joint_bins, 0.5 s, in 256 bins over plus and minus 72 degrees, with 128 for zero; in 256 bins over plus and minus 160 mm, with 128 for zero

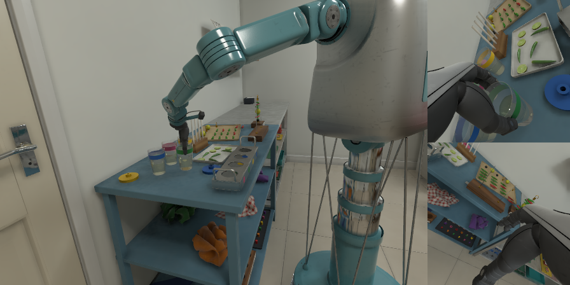R joints 34 105 -51 135 77 -31 13, 338 -343 252, 0 0 -100, 87 50 0, 96, tips 15 -12 123, 21 106 124, 4 106 125. L joints 6 77 -26 83 104 -33 -41, 413 517 105, 0 1 -100, -93 37 0, 60, tips 15 -10 124, 21 -85 126, 4 -85 125. Torso joints 400. Base. Camera -415 831 378, 84 -46 -28, -49 -87 -7

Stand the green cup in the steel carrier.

128 128 128 128 128 128 128 255 128 128 128 128 128 128 128 128 128 113 169 107 173 169 169 110 118 128 128 128 128 128 128 128 128 128 128 128 128 128
